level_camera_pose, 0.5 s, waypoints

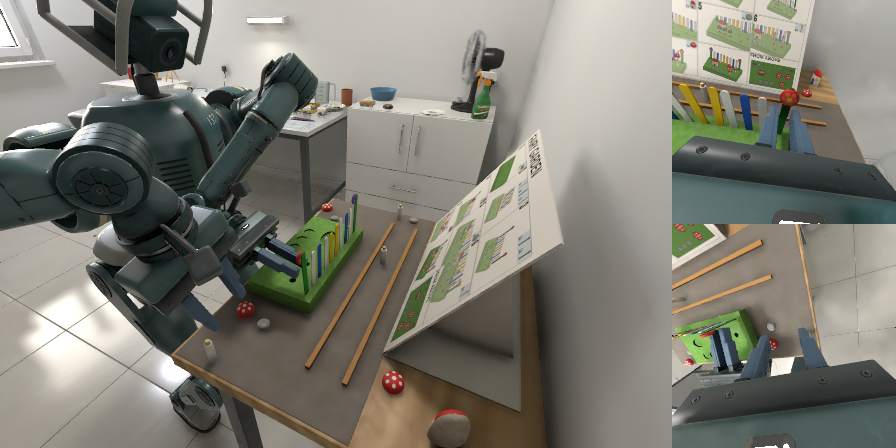R -143 302 281, 22 96 17, -45 26 -85, 40. L -66 344 407, 87 27 -40, -43 6 -90, 16. Base. Camera 432, 0 54 84, 100 0 0
R464575320522596517455526415040 L484586352587527460457506410016 B500500500

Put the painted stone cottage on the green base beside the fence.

R484577314526596511408528472040 L479578359585532459456504410024
